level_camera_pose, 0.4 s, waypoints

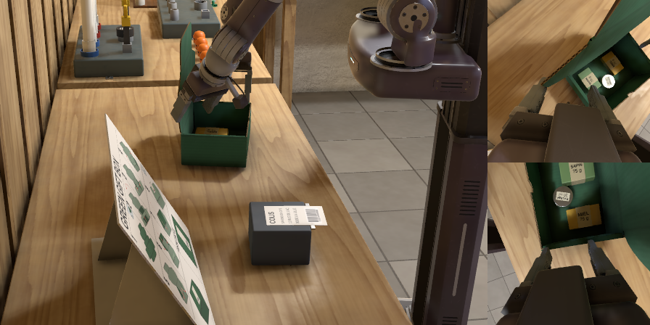R -18 682 1899, -2 90 -43, -100 0 5, 72. L -104 612 1619, -38 82 43, 74 0 67, 80. Base. Camera 1568, 1 42 91, 100 -2 0
R495670725498590457400500505072 L474653655462582543574500567080 B500500500

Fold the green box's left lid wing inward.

R496673724498591459400500505073 L483654658462582543575500566080
